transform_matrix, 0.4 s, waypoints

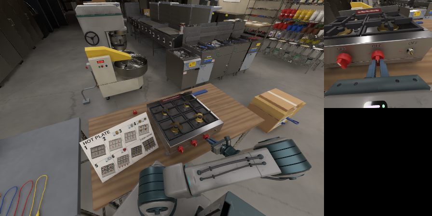R -6 -505 107, 80 -41 -44, -46 -89 0, 11. Base. Head -53 43. Camera -26 82 860, 44 -59 -68, -80 -60 0
matrix: 0.393 -0.456 0.799 -0.006 -0.199 -0.890 -0.410 -0.505 0.898 0.002 -0.440 0.107; gripper: 0.011
base: 0.000 0.000 0.000
head: -0.928 0.745

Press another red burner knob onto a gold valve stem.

matrix: 0.393 -0.456 0.799 -0.010 -0.199 -0.890 -0.410 -0.503 0.898 0.002 -0.440 0.107; gripper: 0.026
base: -0.001 0.000 -0.004
